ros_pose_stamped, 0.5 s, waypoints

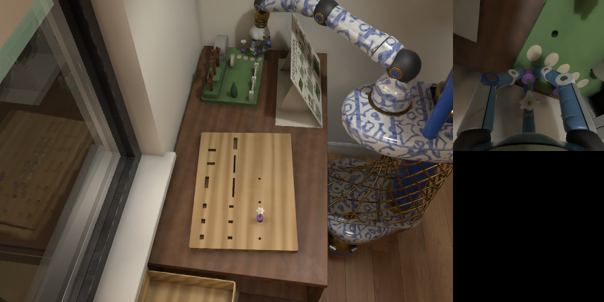R 588 -392 39, 5 -3 -100, 100 -3 6, 18, tips 0 -17 146, 15 9 147, -14 8 147. Base. Camera 484 1160 1299, 11 -60 -79, -99 -13 -4
pose: {position: {x: 0.5884, y: -0.3923, z: 0.0393}, orientation: {x: 0.718, y: 0.695, z: 0.009, w: 0.030}}
gripper: {position: 0.0178}
thumb: {thumb_x: 0.0000, thumb_y: -0.0173, thumb_z: 0.1463}
index: {index_x: 0.0146, index_y: 0.0086, index_z: 0.1466}
middle: {middle_x: -0.0142, middle_y: 0.0082, middle_z: 0.1466}
base: {forward: 0.0000, left: 0.0000, turn_left: 0.000}

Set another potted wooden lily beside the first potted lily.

pose: {position: {x: 0.5886, y: -0.3924, z: 0.0378}, orientation: {x: 0.718, y: 0.695, z: 0.009, w: 0.031}}
gripper: {position: 0.0273}
thumb: {thumb_x: 0.0000, thumb_y: -0.0232, thumb_z: 0.1467}
index: {index_x: 0.0197, index_y: 0.0113, index_z: 0.1469}
middle: {middle_x: -0.0197, middle_y: 0.0110, middle_z: 0.1469}
base: {forward: 0.0000, left: 0.0002, turn_left: 0.000}
